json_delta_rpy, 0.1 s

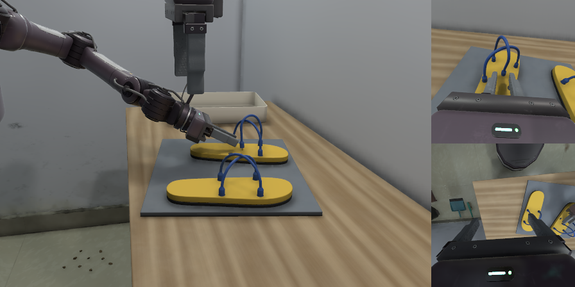R 463 -219 1122, 0 0 -100, 0 100 0, 110. L 634 152 881, 88 -13 -45, -12 -99 5, 26. Base. Camera 381 -739 1221, 21 91 -35, 97 -22 1

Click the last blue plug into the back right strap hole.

{"left": {"position": {"x": 2.7, "y": -0.5, "z": -1.0}, "rotation": {"roll": 0.3, "pitch": -0.2, "yaw": 0.0}}}
